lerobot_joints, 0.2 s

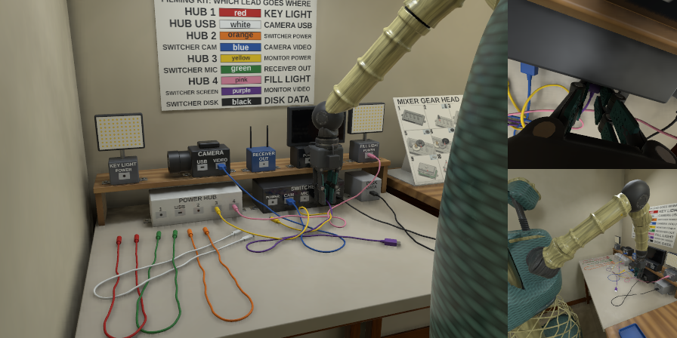R joints 134 33 7 100 -44 -41 40, 733 -427 47, -1 0 -100, -39 -92 0, 19. Torso joints 597. Base. Camera 21 451 431, 73 -63 -26, -65 -76 -1
{"j1.pos": 134.1, "j2.pos": 32.9, "j3.pos": 6.8, "j4.pos": 99.8, "j5.pos": -44.3, "j6.pos": -41.3, "j7.pos": 39.7, "grip.pos": 17, "t1.pos": 596.7, "forward.pos": 0.0, "left.pos": 0.0, "turn_left.pos": 0.0}

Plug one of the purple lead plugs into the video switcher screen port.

{"j1.pos": 134.0, "j2.pos": 32.8, "j3.pos": 6.7, "j4.pos": 99.4, "j5.pos": -44.7, "j6.pos": -40.6, "j7.pos": 39.9, "grip.pos": 0, "t1.pos": 596.9, "forward.pos": 0.2, "left.pos": 0.0, "turn_left.pos": 0.0}
